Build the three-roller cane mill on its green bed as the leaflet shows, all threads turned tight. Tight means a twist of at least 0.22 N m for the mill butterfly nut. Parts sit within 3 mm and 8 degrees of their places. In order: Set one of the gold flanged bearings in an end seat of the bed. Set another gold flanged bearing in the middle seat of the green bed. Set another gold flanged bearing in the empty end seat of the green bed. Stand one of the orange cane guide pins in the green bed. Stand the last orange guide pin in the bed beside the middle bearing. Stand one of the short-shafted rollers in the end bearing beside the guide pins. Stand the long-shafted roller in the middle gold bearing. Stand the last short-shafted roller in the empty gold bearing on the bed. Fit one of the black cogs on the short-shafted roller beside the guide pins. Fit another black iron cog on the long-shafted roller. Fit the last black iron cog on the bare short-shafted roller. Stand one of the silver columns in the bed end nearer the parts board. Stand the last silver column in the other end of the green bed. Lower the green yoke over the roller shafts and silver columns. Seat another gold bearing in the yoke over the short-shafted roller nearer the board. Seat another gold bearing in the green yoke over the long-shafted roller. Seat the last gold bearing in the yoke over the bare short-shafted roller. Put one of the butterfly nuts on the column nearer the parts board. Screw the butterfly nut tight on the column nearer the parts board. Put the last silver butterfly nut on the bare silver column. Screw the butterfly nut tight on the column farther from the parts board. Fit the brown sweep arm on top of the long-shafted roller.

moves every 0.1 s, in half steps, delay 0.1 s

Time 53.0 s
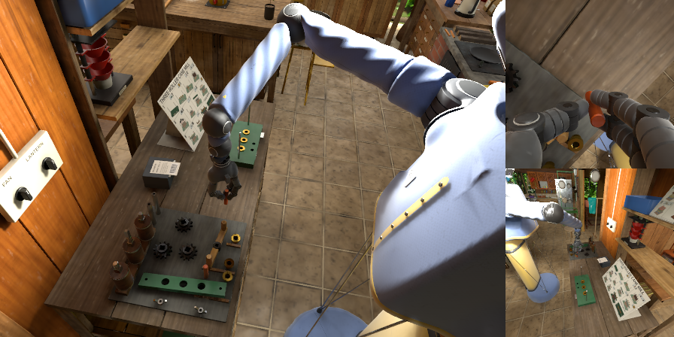C547 R490750448507600504588492547000t500488676i515510678m485512678e542611516

R548470589502500499500
R546474590e576478552
R545474591
R541474593
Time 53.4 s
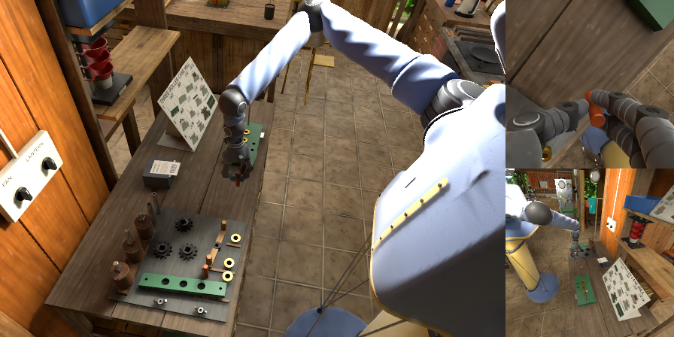C547 R501744468507600504588492547000t500488676i515510678m485512678e560608530

R538474595
R534474596e580486537
R531474596
R527474596
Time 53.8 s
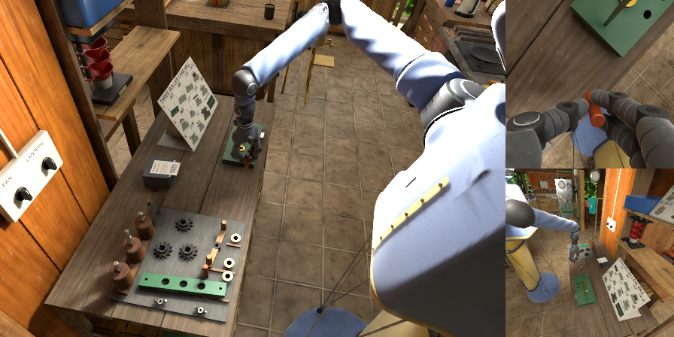C547 R510739492507600504588492547000t500488676i515510678m485512678e584603542

R523474599
R522476600e560494519
R517478601e552492515
R514484600504500499500
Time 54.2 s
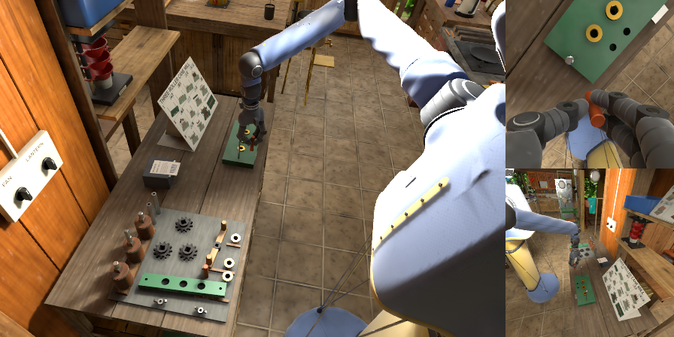C547 R514735512508600504588491547000t500488676i515510678m485512678e596602546

R512500600
R509520592
R506552560e496524501
R502576523e479536498
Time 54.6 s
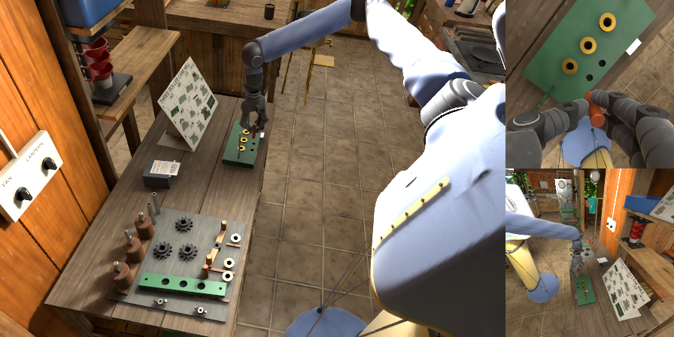C547 R516738533508600504588491547000t500488676i515510677m485512678e604604548

R500576503e486554500
R500560497e494552502
R502542496
R503524493
